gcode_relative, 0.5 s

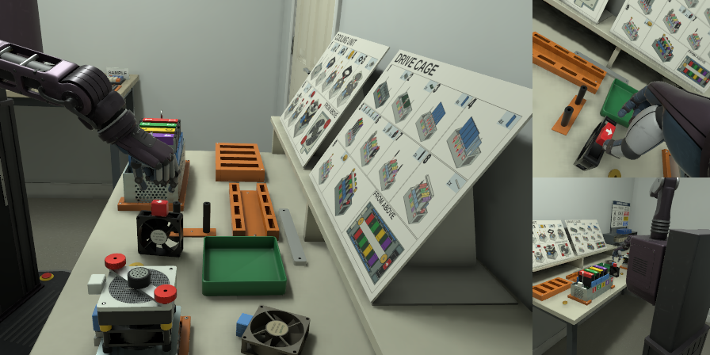R 649 -331 137, -3 17 -98, 98 20 0, 23, tips 12 15 104, 13 64 106, 5 37 62, -9 34 56, -19 34 49. Base. Camera 994 -1005 458, -20 91 -37, 97 24 6

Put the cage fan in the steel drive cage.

G91 G1 X2.6 Y2.2 Z-31.6 A-0.2 B-0.3 C-0.6 S18.4
M100 (thumb) 0.8 4.6 0.0
M100 (index) 0.1 -5.3 0.0
M100 (little) 0.9 -1.0 1.0
